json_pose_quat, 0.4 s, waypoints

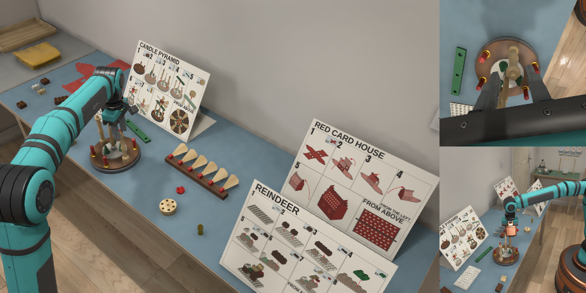R 766 222 166, 1 0 -100, -99 -15 -1, 40. Base. Camera -66 -524 1081, 68 29 -68, 40 -91 1
{"arm": {"position": [0.766, 0.222, 0.166], "rotation": [0.003, -0.759, 0.651, -0.003], "gripper": 0.040}, "base": [0.000, 0.000, 0.000]}

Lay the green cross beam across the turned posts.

{"arm": {"position": [0.840, 0.253, 0.187], "rotation": [0.002, -0.677, 0.736, -0.003], "gripper": 0.046}}
